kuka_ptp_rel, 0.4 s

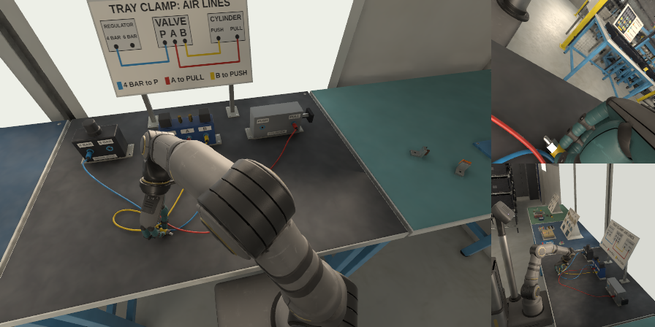R joints -60 26 -29 96 45 84 -132, 303 294 18, 0 0 -100, -86 51 0, 5, tips 13 29 104, 18 46 105, 3 46 105. Torso joints 435. Base. Head -12 49. Camera 16 143 555, 64 -14 -75, -21 -98 0

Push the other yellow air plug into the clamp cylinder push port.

PTP_REL {A1 -0.67, A2 -0.71, A3 0.18, A4 0.88, A5 -0.05, A6 -0.64, A7 0.48}
GRIP(0.0)
